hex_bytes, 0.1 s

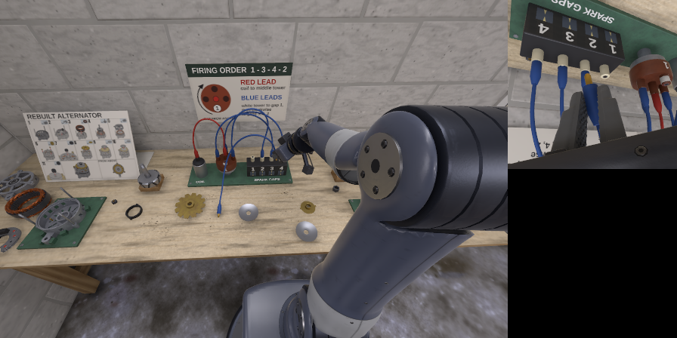R 85 458 517, -35 78 52, -74 12 -67, 14. Base. Head -2 46. Camera 663, 0 72 70, 100 0 0

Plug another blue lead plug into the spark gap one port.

76D82F8F98157AD89FFFF800800800800800
